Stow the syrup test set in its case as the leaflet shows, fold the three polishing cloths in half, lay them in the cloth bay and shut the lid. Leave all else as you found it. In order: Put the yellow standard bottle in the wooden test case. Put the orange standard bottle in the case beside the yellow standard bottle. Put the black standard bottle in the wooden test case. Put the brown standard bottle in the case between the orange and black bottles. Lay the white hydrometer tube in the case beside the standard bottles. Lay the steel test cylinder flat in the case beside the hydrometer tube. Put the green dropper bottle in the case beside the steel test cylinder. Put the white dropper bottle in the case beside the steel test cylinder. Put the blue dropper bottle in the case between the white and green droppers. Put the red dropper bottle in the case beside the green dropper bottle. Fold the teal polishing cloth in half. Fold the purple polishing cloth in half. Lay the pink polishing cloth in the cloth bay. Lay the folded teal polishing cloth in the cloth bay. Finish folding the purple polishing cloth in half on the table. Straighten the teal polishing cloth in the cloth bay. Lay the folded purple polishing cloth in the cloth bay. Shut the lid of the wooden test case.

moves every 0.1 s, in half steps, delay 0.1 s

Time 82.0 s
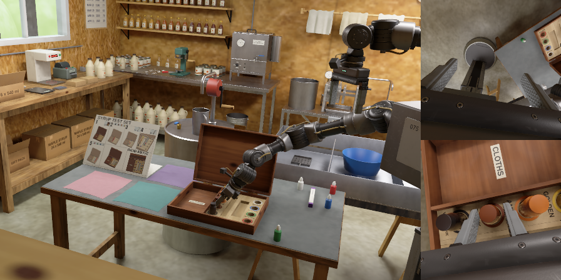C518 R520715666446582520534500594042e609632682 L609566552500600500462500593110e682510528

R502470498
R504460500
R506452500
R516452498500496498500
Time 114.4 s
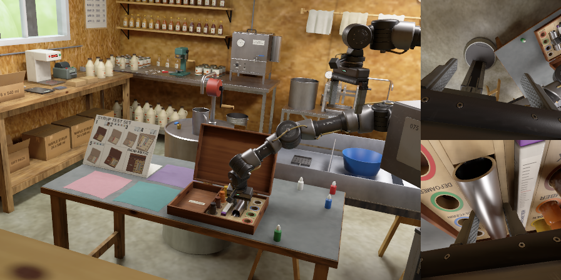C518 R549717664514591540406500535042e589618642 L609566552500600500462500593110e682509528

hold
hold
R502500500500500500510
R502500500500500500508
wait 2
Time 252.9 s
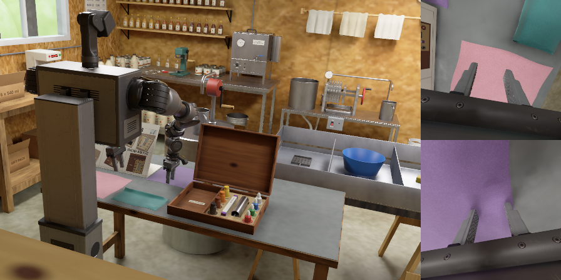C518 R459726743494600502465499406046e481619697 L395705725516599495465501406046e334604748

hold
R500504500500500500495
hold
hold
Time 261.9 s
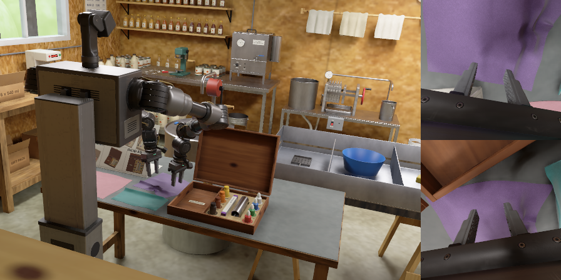C518 R470717716492600506441500419044e515614679 L437716740511599492441500419046e380612730

hold
R500506500 L500506500
R500512500 L500512500
R499522498 L500522500
R500528500 L500528500
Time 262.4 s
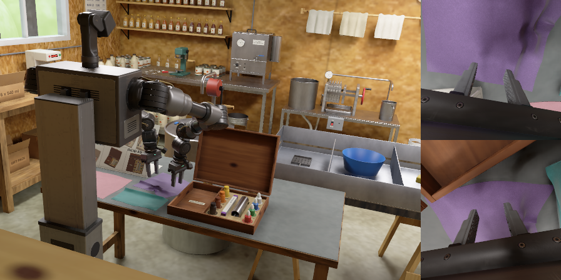C518 R470718716492600506441500419044e515614678 L437718740512599492441500419046e380613729

R500532500e488514503 L500532500
R500530500 L500530500
R499524498 L500524500
R499518498 L499518498
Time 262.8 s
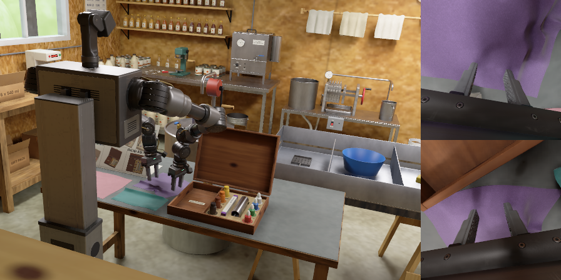C518 R470724716492600506441500419044e512617679 L437723740512599492441500419046e383617725

R500510500 L500512500
R500506500
L500504500
hold
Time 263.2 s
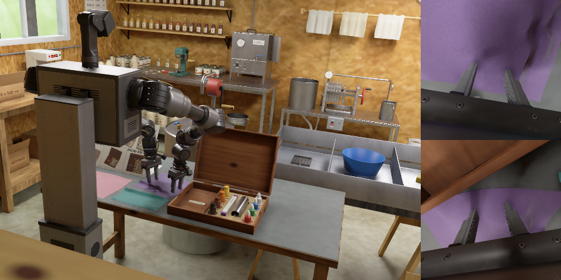C518 R470726715492600506441500419044e511619679 L437726740512599492441500419047e384619723

hold
R500504500500500500496 L500504500500500500494
hold
hold
hold
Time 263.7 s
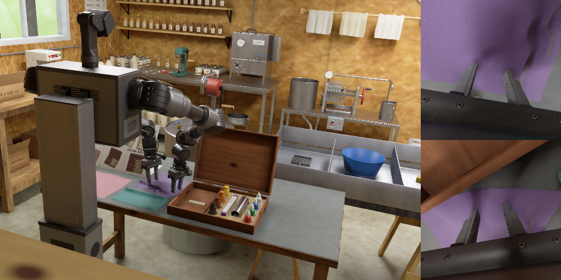C518 R470726715492600506441500419041e511619679 L437726740511599492441500419046e384620723

R501504502500500500495 L501502502500500500495
hold
hold
hold
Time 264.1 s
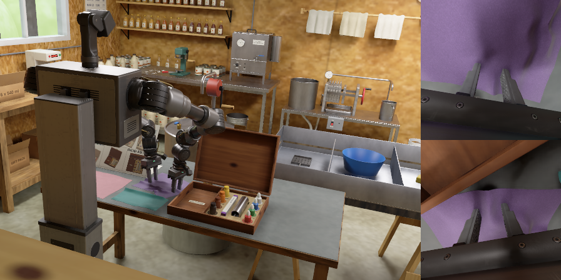C518 R470726715492600505441500419036e511619679 L437726740511599492441500419036e384620723

R500504500500500500494 L500504500500500500495
hold
hold
hold
R500504500500500500495 L500502500500500500494
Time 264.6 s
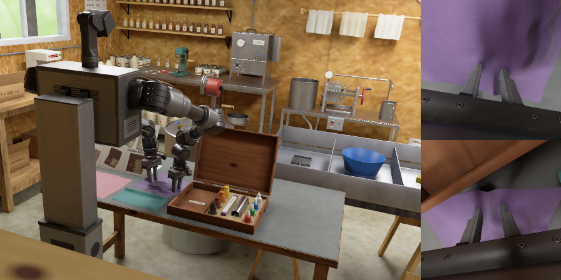C518 R470726716492600505441500419030e511619679 L437726740511599492441500419031e384620723

hold
hold
hold
R502504499500500500495 L499504503500500500495
hold
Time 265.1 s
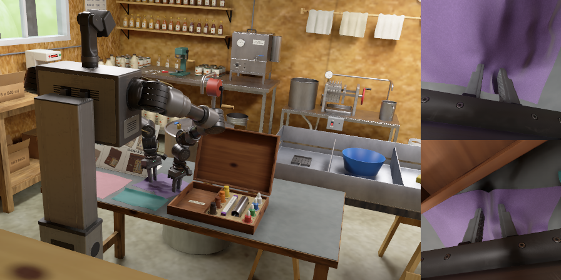C518 R470726716492600505441500419021e511619679 L437726740511599492441500419021e384620723

hold
hold
R502504499500500500495 L498502501500500500495
hold
hold
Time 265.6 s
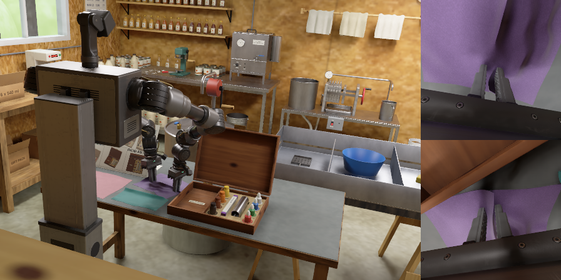C518 R470726715492600506441500419016e511619679 L437726740511599492441500419016e384620723

hold
R500504500500502500494 L501504502500500500495
hold
hold
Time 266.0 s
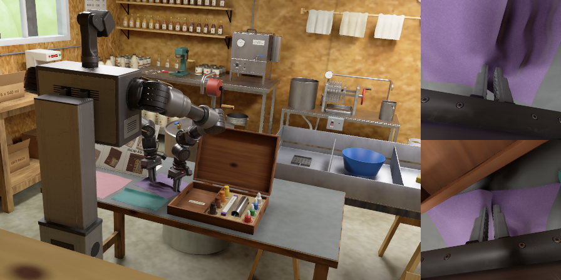C518 R470726715492600506441500419010e511619679 L436726740511599492441500419012e384620723

hold
R500504500500500500496 L500502500500500500496
hold
R502504499500500500497 L500504500500500500497
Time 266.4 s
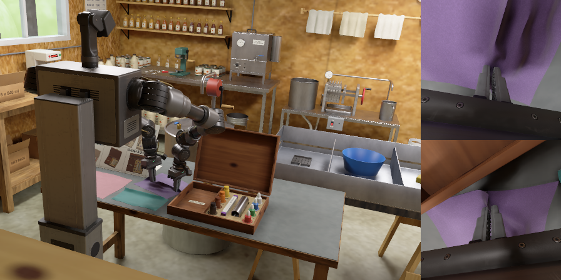C518 R470726715492600506441500420003e511619679 L437726740511599492441500419006e384620723

hold
hold
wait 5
R502500499 L499500503
R502496499 L499494503
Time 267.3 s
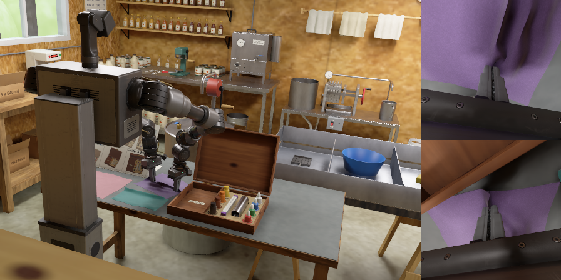C518 R470726716492600506441500420002e511619679 L437726740511599492441500419003e384620723

R502486499 L499486503
R500476500 L500476500
R500468500 L499468498
R500466500 L497464499
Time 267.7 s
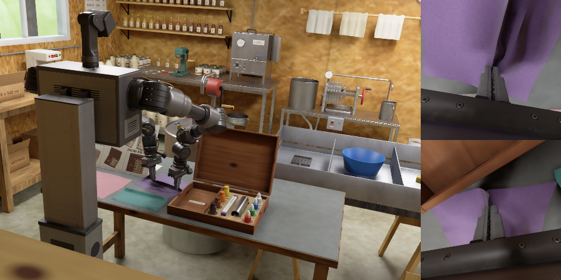C518 R470723715492600506441500420002e513618678 L437723740511599492441500419003e383618725

R500466500500498500500 L498466501
R501466502 L498466501
R501464504500498500500 L498466501500498500500
R501464504500498500500 L499464503
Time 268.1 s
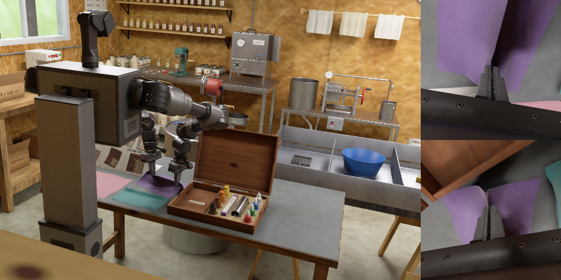C518 R470716716492599506441500419002e515614678 L436716740511599493441501419003e380612729

R502464506500496500500 L498462501500496500500
R502464510500494500500e504472509 L498462501500494500500
R503464512500492500500e503468512 L498462501500492500500
R503462512500492500500 L499464503498494501500
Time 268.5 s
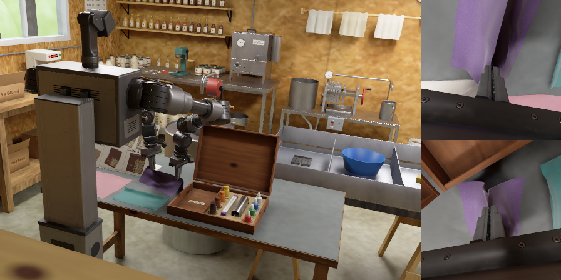C518 R470709717492599506444500417002e517609679 L436708740512599493444501417003e377607733

R503464512500494500500 L500466504498494501500
R503466512498492501500 L499468503500492500500
R506472515500490500500 L499470503500490500500
R505476519500488500500 L497474503500488500500
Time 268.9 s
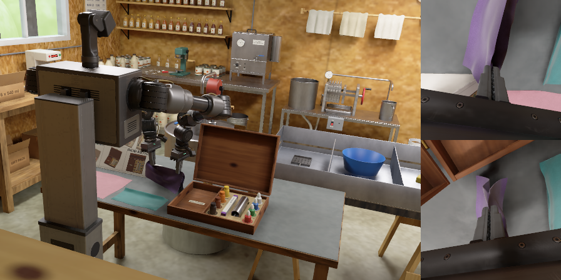C518 R471702720491599505448500414002e517603681 L436702741512599494448501414003e375603736

R506480521500488500500 L495480504500488500500
R507480523500486500500 L496482506500486500500
R509484522500486500500 L498484505500486500500
R509484522500486500500 L496484506500486500500
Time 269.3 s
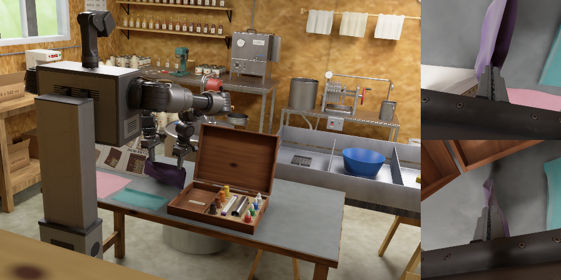C518 R473698724491599504456500410002e517600682 L435697742513599495456501410003e373601738

R508484520500488500500 L496484506500488500500
R507486517500490500500 L498486505500488500500
R505490513500492500500 L497490503500492500500
R504494509500494500500 L498494501500494500500
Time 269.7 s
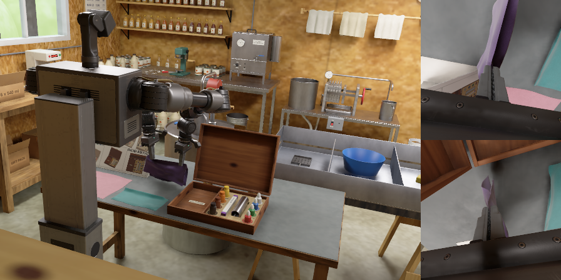C518 R474695728490599503463500407002e516597684 L435694743513599496464501407003e371599739

hold
hold
hold
hold
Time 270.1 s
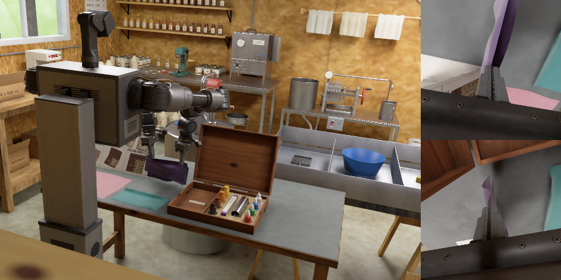C518 R474694729490599503465500406002e515597685 L435694743513599496466501406003e371599739

hold
hold
hold
hold
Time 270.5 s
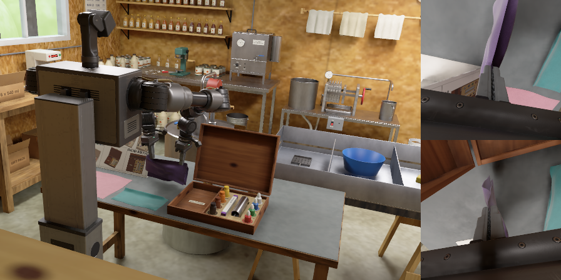C518 R474694729490599503465500406002e515597685 L435694743513599496466501406003e371599739

hold
hold
hold
hold
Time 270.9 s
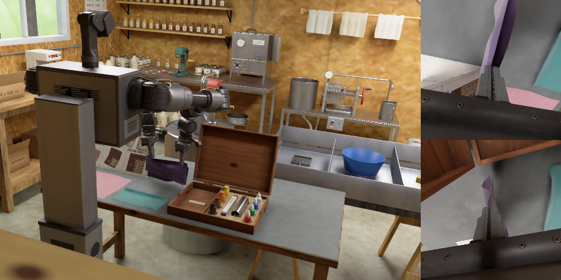C518 R474694729490599503465500406002e515597685 L435694743513599496466501406003e371599739

hold
hold
hold
R500502500 L498502501
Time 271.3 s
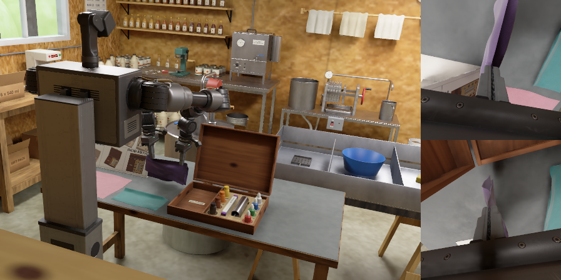C518 R474694729490599503465500406002e515597685 L435694743513599496466501406003e371599739

R500506500 L498506501
R501514497 L497514499
R500518494501500497500 L497520497502500499500
R498522490503500497500 L494524491504500499500
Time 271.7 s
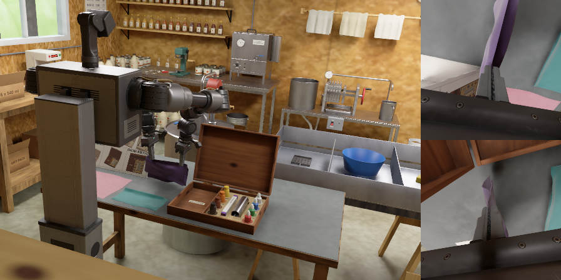C518 R474696728490599503465500406002e515597685 L434696743513599496466501406003e371600739

R497522486506500498500 L493522488506500498500
R495524481507500497500 L491522482507500497500
R493522477509500496500 L490524480507500497500
R493522477509500496500 L492524480510500498500
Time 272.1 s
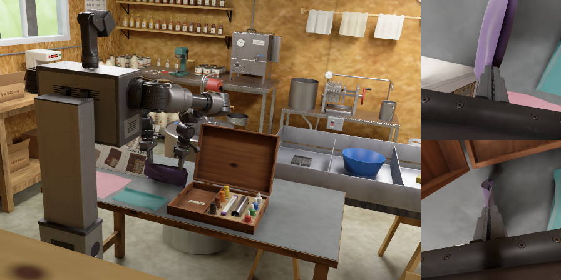C518 R473701726492599507465504406002e516601683 L433700740515599500465505406003e369603739

R493522477509500496500 L492522480510500498500
R494522479509500496500 L491520478509500496500
R493522477509500496500e506512489 L491522478509500496500
R491522478509500496500 L489522478509498496500
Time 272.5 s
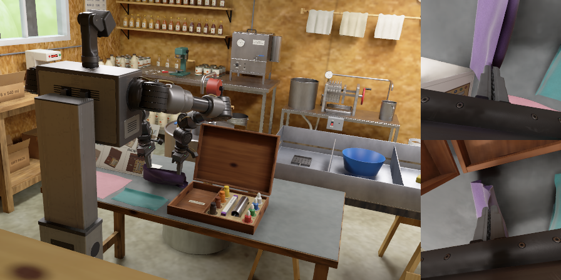C518 R472705721494599514465511407002e518605680 L432705736517598506465512407003e367607739

R491520478509500496500 L489522478509500496500
R493522477509498496500 L489522478509500496500
R493520477511500496500 L491520478512500497500
R493520477511500496500 L491520478512500497500e502512495
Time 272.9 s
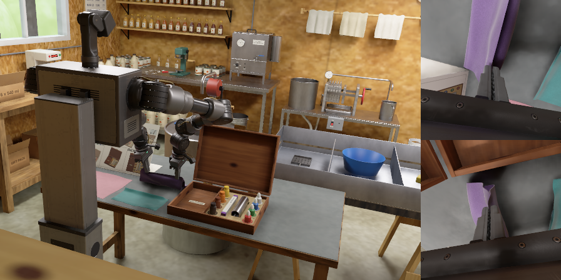C518 R470710717497598520466518408002e519608678 L430709732520597512466519408003e365611738

R493520477511500496500 L491522478511500496500
R494520479511500496500 L492520480509500496500
R493520477511500496500 L491520478509500496500
R491522478511500496500 L491520478512500497500
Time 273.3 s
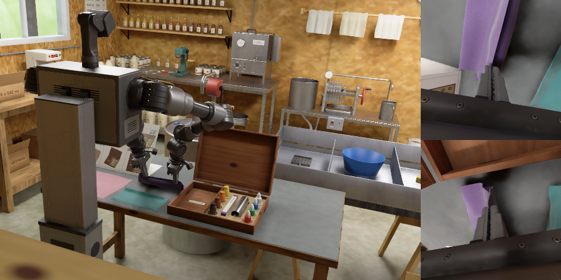C518 R469714713500596528466526409002e520612674 L429713728522596519467526409003e364614737

R491522478509500496500 L491522478512500497500
R493520477509500496500 L491520478511500496500
R493520477511500496500 L491520478509500496500
R491520478511500496500 L489520478509500496500
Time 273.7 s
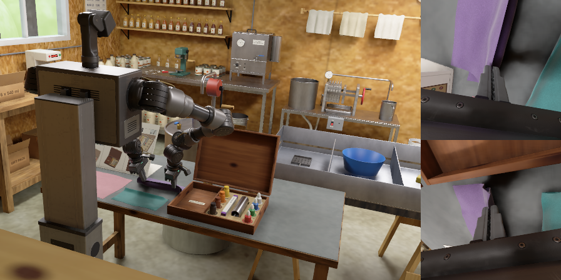C518 R467718708502594534467533411002e520618671 L427718723525593526468534412003e365619735

R491520478511500496500 L489520478509500496500
R495518481509500496500 L492518480509500496500
R495514483507500497500 L493516483510500498500
R495510487506500498500 L495512487
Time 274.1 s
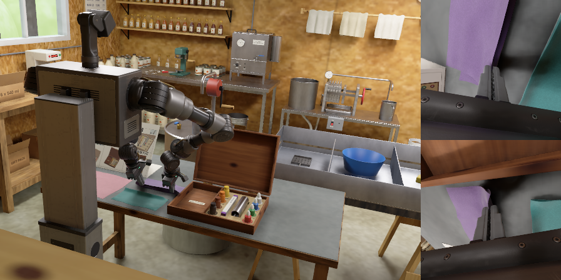C518 R466722704504591540468540414002e520623667 L425721719527591532468540414003e364624733

R496508491504500499500 L497508493504498499500
hold
R500500500502500499500 L497502499502500499500
hold
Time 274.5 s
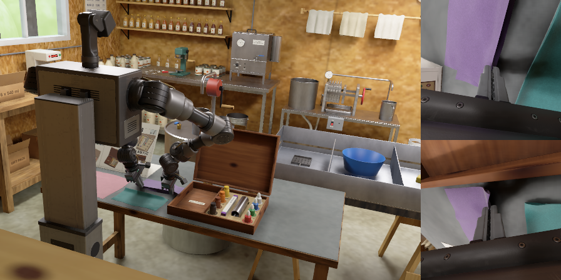C518 R465723702505590542468542415002e520625665 L425723717528590535469542415003e365626731

hold
hold
R499498498500500500520 L497498499500500500520
R499496496 L497496497
R498494494 L499494496
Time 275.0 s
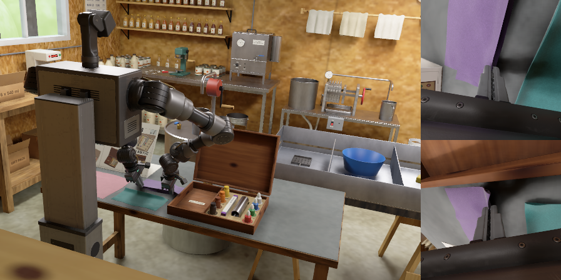C518 R465723702505590543468542415002e520625665 L425723717528589535469543415004e365626731

R498494494 L500494494
R499496496 L500494494
R499496496 L498496494
hold
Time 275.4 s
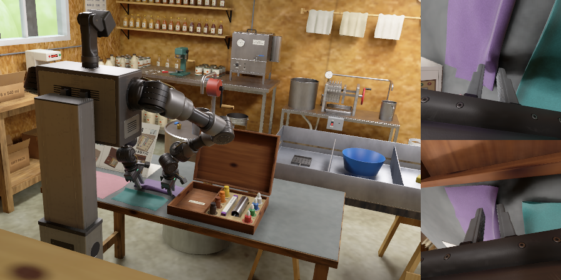C518 R465722701505590543468542415022e520625665 L424722716528589535469543415023e364626731

L499498498
hold
hold
hold
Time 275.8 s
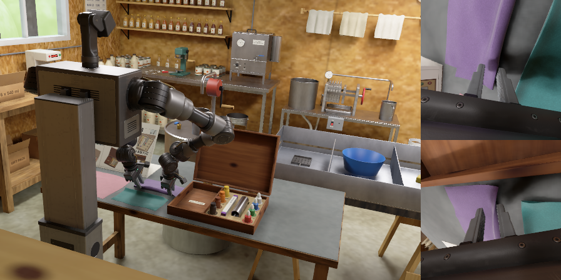C518 R465721701505590543469542415022e520625665 L424721716528589535469543415023e364626731

R499496496 L499498498e506494500
R496492495 L498494494
R496486491e503492503 L496486491
R493482488500500500503e506490504 L493480488500500500503
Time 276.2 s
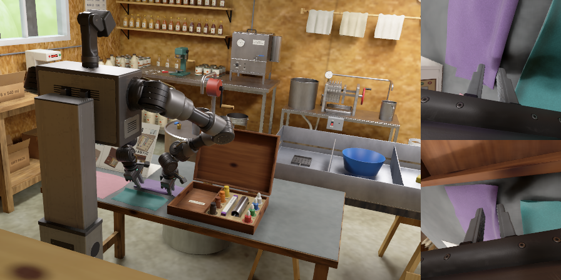C518 R464721701505590543469542415022e521624665 L424721716528589535469543415023e365625731

R486478486498500501500 L485476489499500503500
R472476489494500502507 L472476489495500504505
R450478498490500506500 L451478496490498508500
R431480504486498508504e446504560 L432480503487498511504
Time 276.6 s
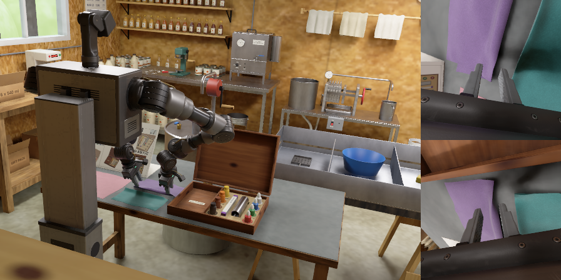C518 R462717698504591542468541414029e520623666 L421717713527590534468541415029e364624733

R418482509483500507500 L418482511485498512500
R413482513481500507500 L411486514484498513503e440470534
R410490516481500507500 L410490518484498513500
R411496520484500508504 L411496520486498514500
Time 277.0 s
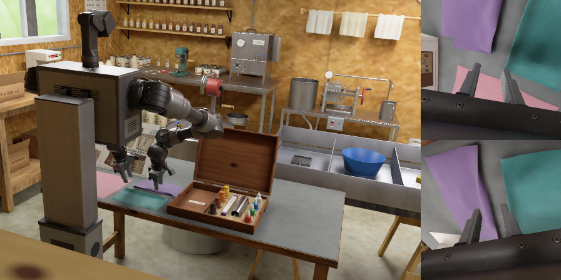C518 R446713699499595532467530411033e508624679 L406713715519595525467530411036e354620739

R410502523488502507500 L413502524488500513500
R411506524488502507500e422506542 L411506526490502513504
R409506525490502506500 L410508529492502512500
R410506527490502506504 L410508529492502512500
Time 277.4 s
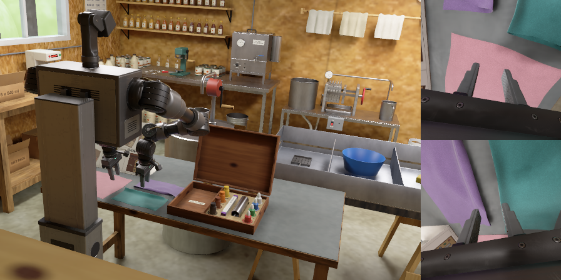C518 R429713704494597522465519408037e492626688 L389713719511598517465520409040e339616743

R411506524490502508500 L410508529492502512500e428482507
R413506524490502508500 L413506530491502510504e429474506
R413508524490502508500 L415506529489500511500e432476503
R411508524490502506504 L412506528490500513500
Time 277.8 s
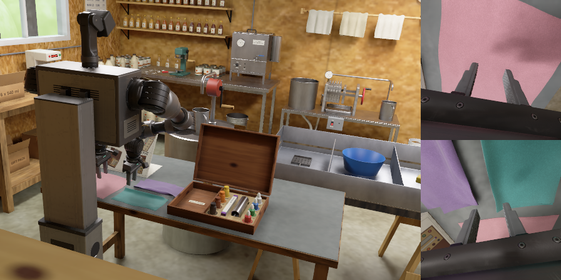C518 R411714709490598515463511408041e477628693 L371714725503599511462512408044e324612745

R415506525490502506500 L416506527492502512500
R424504521491502506500 L425506523493502509500
R444502516493502505500 L445504518494500507500
R465502509 L466502511496500506503
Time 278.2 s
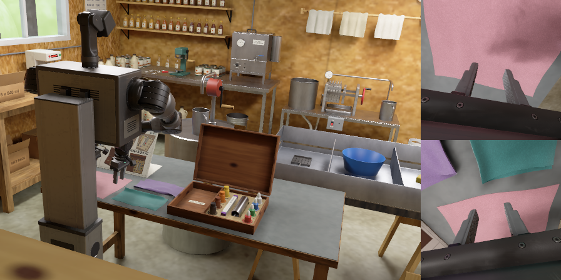C518 R394716714486599508461502408045e461629696 L354716730496600505461503408044e311609744

R483500505499500503500 L485500506
L496500501
hold
hold
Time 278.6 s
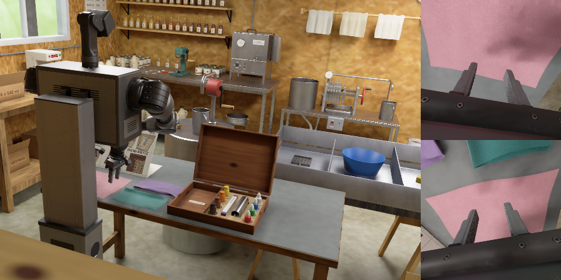C518 R389716715484599507461500408045e456629696 L350716732494600503461500408047e308608744

R500500500
hold
hold
R502506499 L500506500
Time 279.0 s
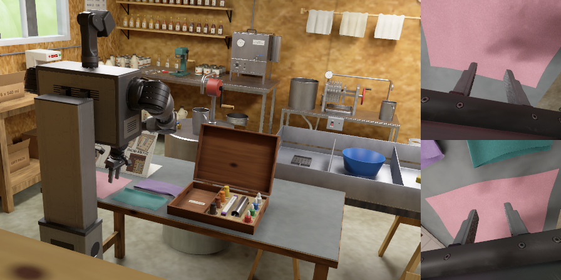C518 R389716715484599507461500408045e456629696 L350716732494600503461500408047e308608744

R502512499 L500512500
R500522500 L500522500
R500530500 L500530500
R500534500e491510495 L500536500
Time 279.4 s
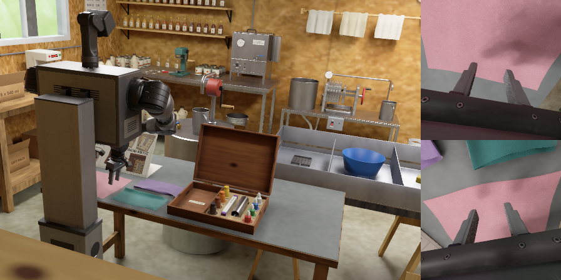C518 R389719715484599507461500408045e456630695 L350719732493600503461500408047e308610743

R502532499 L500534500
R500526500 L502528499
R502520499 L500520500
R500512500 L500512500
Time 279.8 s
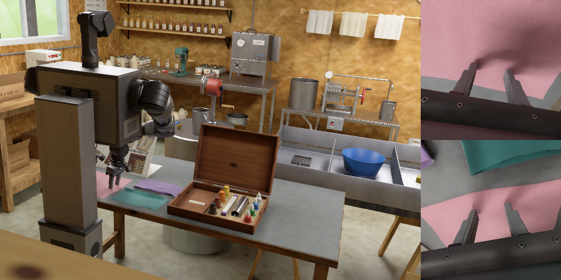C518 R389725715484599507461500408045e454632694 L350725732493600503461500408047e309614742

R500508500 L500506500
L500506500500500500497
hold
hold
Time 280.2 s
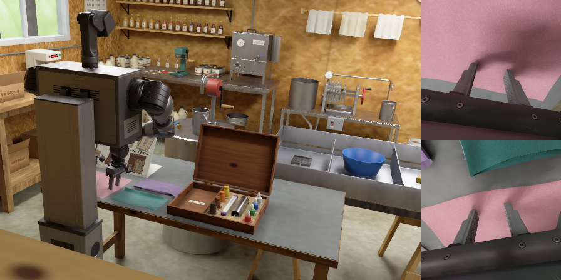C518 R389726715484599507461500408045e454633694 L350726732493600503461500408047e310615742

L500504500502500499490
hold
L499506503500500500509
Le505498502
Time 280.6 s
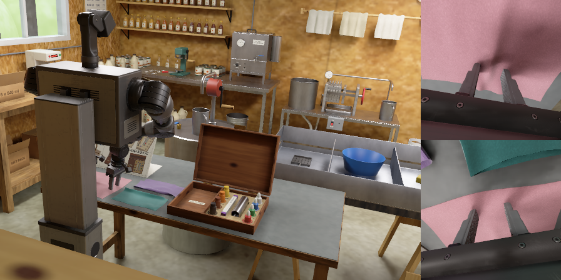C518 R389726715484599507461500408045e454633694 L350726732494600503461501408037e309615742

hold
hold
R502506499500500500495 L497504499500500500495
hold
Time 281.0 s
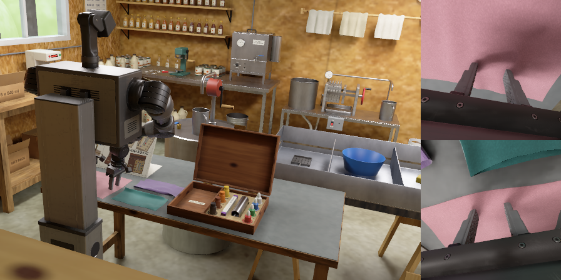C518 R389726715484599507461500408045e454633694 L350726732494600503461500408046e310615742

L497504499500500500495
hold
R500506500500500500494 L500504500500500500494
hold
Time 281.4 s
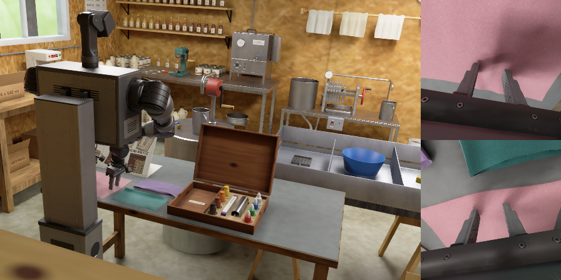C518 R389726715484598507461500408036e454633694 L350726732494600503461500408041e310615742

hold
hold
R503506501500502500495 L498504501502500499495
hold
